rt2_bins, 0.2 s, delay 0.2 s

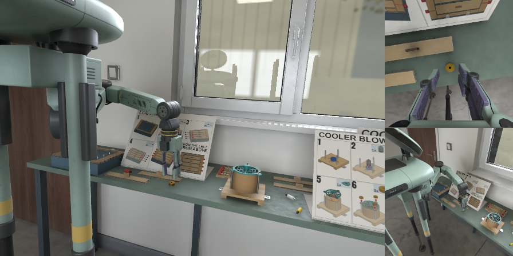R 496 -200 792, 7 -5 -100, -15 -99 4, 42. Base. Camera -302 -538 1114, 94 30 -16, 32 -95 6

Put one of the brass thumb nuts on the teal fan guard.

0 128 127 125 130 131 129 166 128 128 128
